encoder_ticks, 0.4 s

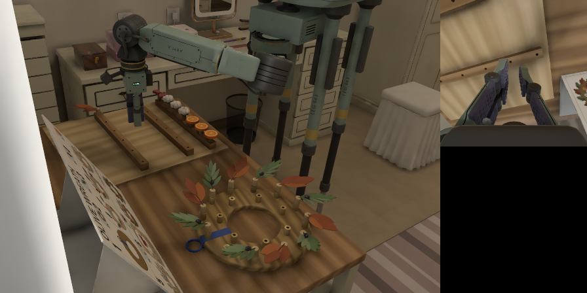R joints -41 106 77 101 72 100 -35, 695 -103 138, 0 1 -100, 48 87 1, 17. Torso joints 590. Base. Camera 1293 722 672, -65 -55 -52, -67 74 5
1586,3253,2922,3201,2866,3181,1650,17,590,0,0,2048

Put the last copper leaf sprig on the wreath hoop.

1746,3231,2913,3165,2891,3202,2035,17,590,0,0,2048
